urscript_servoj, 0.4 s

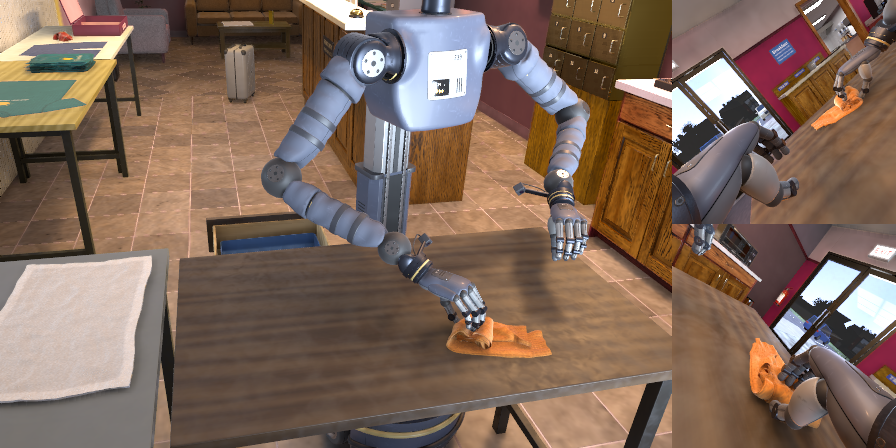R joints 0 43 -35 99 5 -12 32, 493 -198 158, 41 20 -89, 80 40 45, 30, tips 15 23 124, 21 69 126, 4 68 125, -13 68 122, -28 70 109. L joints 18 53 -64 111 -40 -16 86, 457 113 219, 42 -34 -84, -65 53 -54, 36, tips 15 -21 124, 21 -72 125, 4 -72 125, -13 -73 122, -27 -75 109. Torso joints 784. Base. Camera 1184 -952 885, -76 46 -46, 50 86 2
servoj([-0.0047, 0.7472, -0.6127, 1.7245, 0.0867, -0.2026, 0.5663]) # right
rq_move(175) # right
set_thumb([0.015, 0.023, 0.124]) # right
set_index([0.021, 0.069, 0.126]) # right
set_middle([0.004, 0.068, 0.125]) # right
set_ring([-0.013, 0.068, 0.122]) # right
set_little([-0.028, 0.070, 0.109]) # right
servoj([0.3155, 0.9314, -1.1183, 1.9326, -0.6976, -0.2748, 1.4967]) # left
rq_move(160) # left
set_thumb([0.015, -0.021, 0.124]) # left
set_index([0.021, -0.072, 0.125]) # left
set_middle([0.004, -0.072, 0.125]) # left
set_ring([-0.013, -0.073, 0.122]) # left
set_little([-0.027, -0.075, 0.109]) # left
set_torso([0.784])
set_base([0.000, 0.000, 0.0000])

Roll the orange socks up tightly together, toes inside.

servoj([-0.0196, 0.7300, -0.5965, 1.7096, 0.0682, -0.1786, 0.5587]) # right
rq_move(211) # right
set_thumb([0.015, 0.029, 0.124]) # right
set_index([0.021, 0.059, 0.125]) # right
set_middle([0.004, 0.061, 0.125]) # right
set_ring([-0.013, 0.059, 0.122]) # right
set_little([-0.028, 0.062, 0.109]) # right
rq_move(159) # left
set_middle([0.004, -0.073, 0.125]) # left
set_base([0.000, 0.000, 0.0003])
